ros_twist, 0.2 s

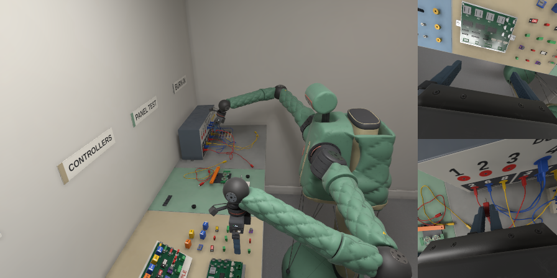R 765 -444 218, 42 1 -91, 3 -100 0, 12. L 456 699 256, 0 0 -100, 0 -100 0, 110. Base. Camera 342 1438 987, 23 -89 -40, -97 -20 -10

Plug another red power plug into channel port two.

right_twist: {linear: {x: 0.075, y: -0.027, z: -0.093}, angular: {x: 0.01, y: 0.01, z: -0.09}}
right_gripper: {position: 0.000}
left_twist: {linear: {x: 0.000, y: 0.000, z: 0.000}, angular: {x: 0.00, y: 0.00, z: 0.00}}
left_gripper: {position: 0.110}
cmd_vel: {linear: {x: 0.000, y: 0.000}, angular: {z: 0.00}}
